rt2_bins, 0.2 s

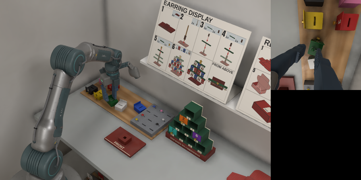R 582 176 55, -1 1 -100, 97 -25 -1, 32. Base. Camera -416 -935 1277, 57 54 -62, 69 -72 0

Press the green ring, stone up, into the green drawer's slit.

0 120 130 127 128 128 128 164 128 128 128
